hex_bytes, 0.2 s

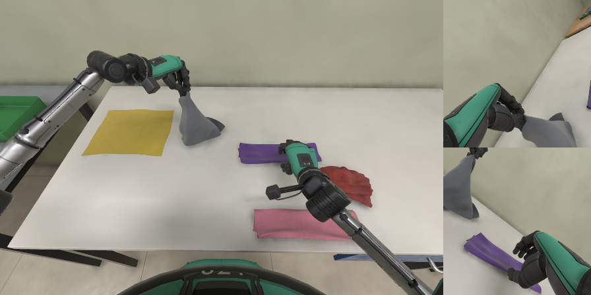R 193 477 324, -1 87 49, -1 -49 87, 30, tips 15 24 124, 21 69 125, 4 69 125, -13 70 122, -28 71 109. L -110 331 488, 27 91 31, -58 41 -70, 0, tips 12 -40 124, 22 -49 125, 5 -50 125, -12 -47 122, -27 -49 109. Base. Head 0 49. Camera 1360, 0 79 61, 100 0 0

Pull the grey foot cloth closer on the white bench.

800800800800800800AF78008008008008008008008008008008008008008008008698076AC88783E884FFF800800800800800800800800800800800800800800800800800800800800
